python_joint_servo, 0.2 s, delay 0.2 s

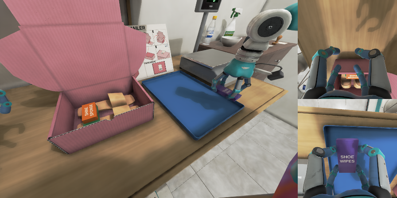R joints 2 87 -28 119 73 -69 -15, 288 -471 80, -1 0 -100, 67 75 -1, 61, tips 0 -37 123, 37 0 123, 0 37 122, -37 0 123. L joints 98 52 -114 106 99 -54 -71, 435 214 146, -1 0 -100, 73 68 -1, 52, tips 0 33 123, 33 0 123, 0 -33 123, -33 0 123. Torso joints 480. Base. Head -29 41. Camera 150 -40 321, 66 -36 -66, -48 -88 0
right.servo_j([0.032, 1.515, -0.485, 2.075, 1.281, -1.201, -0.259])
right.gripper.move(0.061)
right.move_thumb(0.000, -0.037, 0.123)
right.move_index(0.037, 0.000, 0.123)
right.move_middle(0.000, 0.037, 0.122)
right.move_ring(-0.037, 0.000, 0.123)
left.servo_j([1.716, 0.905, -1.988, 1.843, 1.720, -0.935, -1.237])
left.gripper.move(0.052)
left.move_thumb(0.000, 0.033, 0.123)
left.move_index(0.033, 0.000, 0.123)
left.move_middle(0.000, -0.033, 0.123)
left.move_ring(-0.033, 0.000, 0.123)
torso.move(0.480)
base.move(0.000, 0.000, 0.000)
head.move(-0.497, 0.720)

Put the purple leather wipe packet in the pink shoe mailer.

right.servo_j([0.352, 1.273, -0.580, 2.079, 1.223, -1.496, -0.072])
right.gripper.move(0.046)
right.move_thumb(0.000, -0.026, 0.120)
right.move_index(0.019, 0.000, 0.118)
right.move_middle(0.000, 0.020, 0.118)
right.move_ring(-0.019, 0.000, 0.118)
left.move_middle(0.000, -0.032, 0.122)
head.move(-0.496, 0.720)
